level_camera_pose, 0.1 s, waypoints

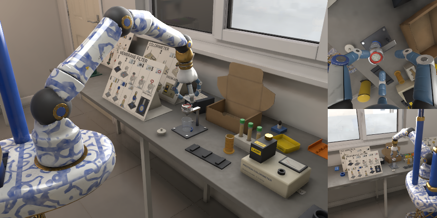R 100 523 1205, 12 99 10, 92 -8 -39, 64, tips 0 -39 142, 35 20 142, -35 20 142. Base. Camera 689, -1 43 90, 100 3 0
R525631551512599510592492461064t500500500i500500500m500500500 B500500500

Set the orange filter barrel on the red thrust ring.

R528626547516598515587493452064t500498501 B500500499
